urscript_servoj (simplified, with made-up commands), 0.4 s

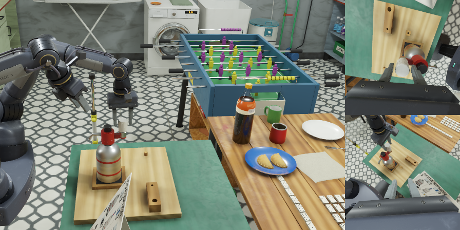R joints -52 -8 -33 84 -10 82 151, 405 -210 489, 37 34 -87, 68 -74 0, 30. L joints -39 45 -24 63 -2 82 117, 537 35 294, 0 0 -100, -99 -12 0, 48. Torso joints 534. Base. Camera 499 -1351 1041, 15 88 -46, 99 -14 5
right: servoj([-0.9029, -0.1382, -0.5733, 1.4672, -0.1748, 1.4246, 2.6425])
right: rq_move(185)
left: servoj([-0.6768, 0.7807, -0.4194, 1.0982, -0.0413, 1.4330, 2.0474])
left: rq_move(143)
set_torso([0.534])
set_base([0.000, 0.000, 0.0000])

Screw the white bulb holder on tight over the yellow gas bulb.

left: servoj([-0.7675, 0.8141, -0.6076, 1.1019, 0.0902, 1.4338, 2.8119])
set_base([0.000, 0.000, 0.0001])
